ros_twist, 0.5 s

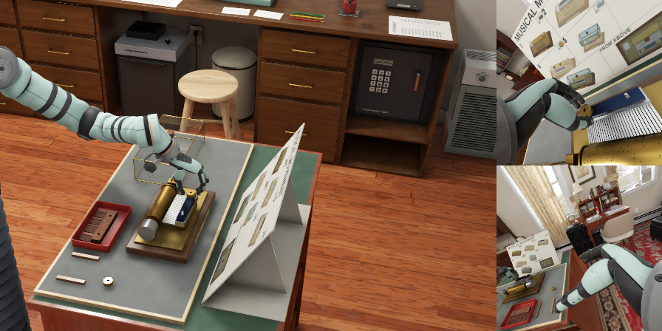R 411 -136 1079, -5 91 -41, 99 0 -10, 81, tips 13 -10 103, 18 89 104, 3 90 105. L 490 465 904, 1 -1 -100, -72 -70 0, 27, tips 13 -19 105, 17 -59 105, 3 -59 105. Base. Camera 1328 -485 1894, -46 67 -58, 81 59 4

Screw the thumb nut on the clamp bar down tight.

right_twist: {linear: {x: 0.001, y: -0.001, z: -0.001}, angular: {x: 0.00, y: 0.00, z: 0.00}}
right_gripper: {position: 0.081}
right_thumb: {thumb_x: 0.000, thumb_y: 0.000, thumb_z: 0.000}
right_index: {index_x: 0.000, index_y: 0.000, index_z: 0.000}
right_middle: {middle_x: 0.000, middle_y: 0.000, middle_z: 0.000}
left_twist: {linear: {x: 0.001, y: 0.004, z: -0.004}, angular: {x: -0.02, y: -0.02, z: 2.09}}
left_gripper: {position: 0.027}
left_thumb: {thumb_x: -0.002, thumb_y: 0.001, thumb_z: 0.000}
left_index: {index_x: 0.000, index_y: 0.000, index_z: 0.000}
left_middle: {middle_x: 0.000, middle_y: 0.000, middle_z: 0.000}
cmd_vel: {linear: {x: 0.000, y: 0.000}, angular: {z: 0.000}}
